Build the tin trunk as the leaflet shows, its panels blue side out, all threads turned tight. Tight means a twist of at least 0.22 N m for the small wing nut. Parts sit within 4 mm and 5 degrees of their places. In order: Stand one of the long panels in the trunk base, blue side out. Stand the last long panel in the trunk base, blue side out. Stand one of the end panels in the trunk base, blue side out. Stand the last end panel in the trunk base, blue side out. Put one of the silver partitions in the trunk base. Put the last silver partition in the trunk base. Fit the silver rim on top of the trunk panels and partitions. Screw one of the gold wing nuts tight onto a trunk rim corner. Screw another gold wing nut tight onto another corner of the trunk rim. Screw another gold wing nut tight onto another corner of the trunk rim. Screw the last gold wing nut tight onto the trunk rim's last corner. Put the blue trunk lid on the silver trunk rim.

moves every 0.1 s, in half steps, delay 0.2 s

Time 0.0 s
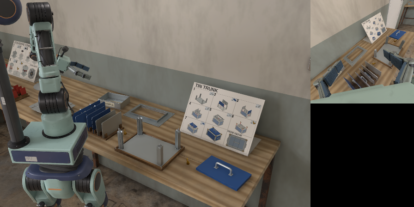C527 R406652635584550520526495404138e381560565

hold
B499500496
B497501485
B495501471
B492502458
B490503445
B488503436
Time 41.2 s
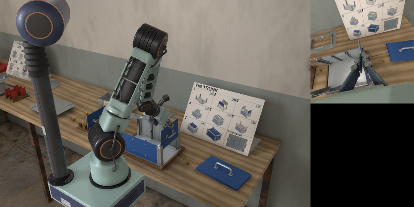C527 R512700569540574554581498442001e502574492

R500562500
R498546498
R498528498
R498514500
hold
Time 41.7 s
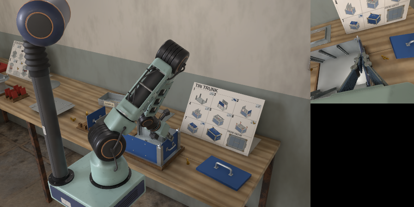C527 R512716569540574554582499442001e514588500

hold
R498512498
R498516500
hold
hold
R498512500
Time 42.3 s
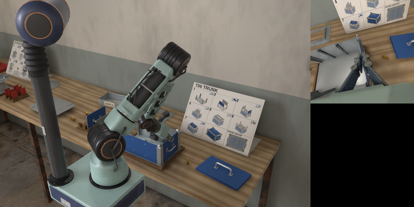C527 R512716569540573555582498442001e515589500

R498506500496500503516
hold
hold
R500500500500500500500
hold
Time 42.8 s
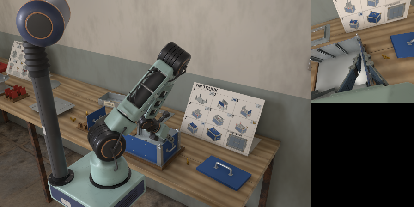C527 R512717569540574554582498442022e514589501

hold
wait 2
R500472498500500500503
R502442500500500500506
R500422500
R500416500
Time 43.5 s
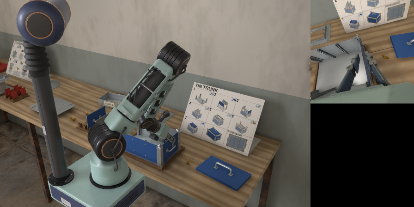C527 R512713569540574554582499442027e510582497

R500424500
R500440500
R500468500
R500490502500500500503
R500500502500500500503
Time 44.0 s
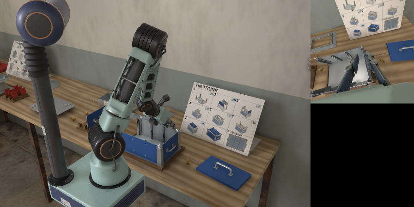C527 R512694569540574554582499442028e492567486

hold
R500500500
hold
hold
hold
hold
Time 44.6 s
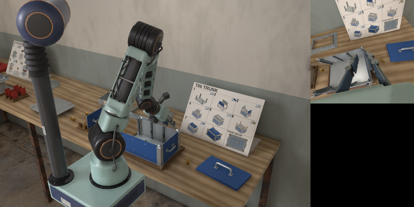C527 R512693569540574554582499442031e492567486

B500502500
B499505500
B499508500
B499511500
B498515500
B498518500
B498521500
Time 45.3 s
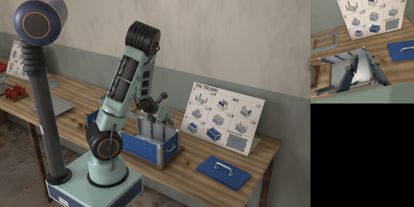C527 R508693571540574554582499442031e487567488

B497523500
B496526500
B496528500
B497530500
B497532500
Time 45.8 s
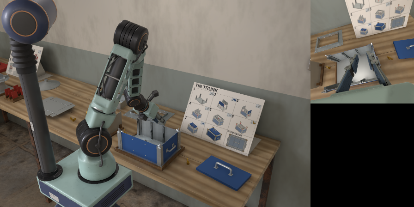C527 R497693577540574554582499442031e475567495

B496534500
B495535500
B495537500
B496538500
B496538500
